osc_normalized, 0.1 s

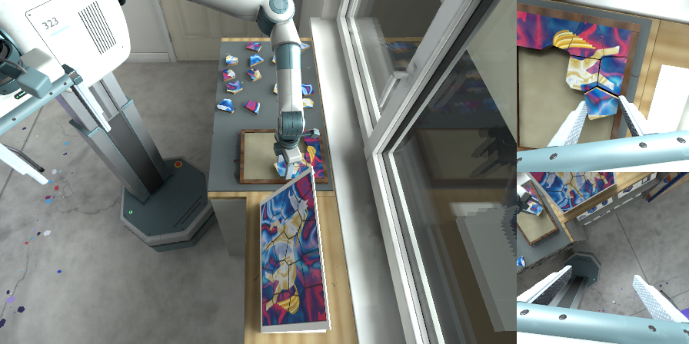R 458 -252 561, 0 0 -100, 0 -100 0, 128. L 657 213 50, 0 0 -100, 80 -60 0, 67. Base. Camera 905 -302 1004, -29 40 -87, 81 58 0

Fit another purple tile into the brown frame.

[0.000, 0.000, 0.000, 0.000, 0.000, 0.000, -1.00, 0.010, -0.001, -0.009, 0.000, 0.000, 0.000, 0.11, 0.000, 0.000, 0.000]
